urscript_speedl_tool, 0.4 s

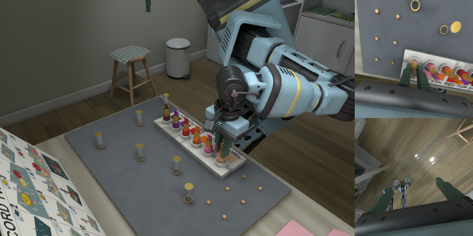R -144 369 1463, 0 100 0, -6 0 100, 110. L 128 528 575, 0 100 0, -62 0 78, 16. Base. Camera 614, 0 59 81, 100 0 0

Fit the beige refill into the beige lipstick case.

speedl(in_tool([0.000, 0.000, 0.000, 0.00, 0.00, 0.00]), a=5) # right
rq_move(0) # right
speedl(in_tool([0.001, 0.001, -0.009, 0.00, 0.00, 0.00]), a=5) # left
rq_move(255) # left
set_base([0.000, 0.000, 0.000])
